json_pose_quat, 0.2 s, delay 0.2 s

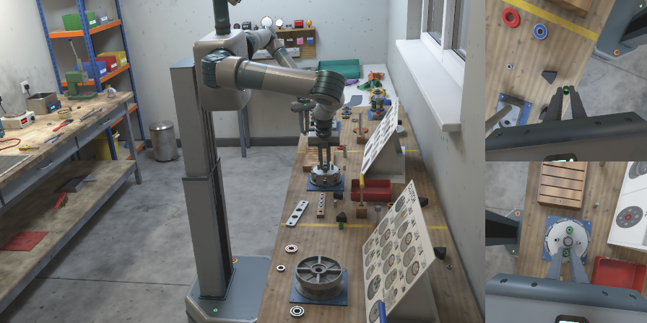R 448 -29 98, 0 21 -98, 100 0 0, 18. L 316 517 62, 1 0 -100, -87 -50 0, 18. Base. Camera 543 -1889 953, -22 89 -40, 98 20 -10
{"right": {"position": [0.448, -0.029, 0.098], "rotation": [0.077, -0.704, -0.702, -0.074], "gripper": 0.018}, "left": {"position": [0.316, 0.517, 0.062], "rotation": [0.001, -0.866, 0.500, -0.003], "gripper": 0.018}, "base": [0.000, 0.000, 0.000]}

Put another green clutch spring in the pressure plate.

{"right": {"position": [0.447, -0.028, 0.097], "rotation": [0.076, -0.704, -0.702, -0.073], "gripper": 0.030}, "left": {"position": [0.318, 0.516, 0.070], "rotation": [0.000, -0.868, 0.496, -0.002], "gripper": 0.008}}
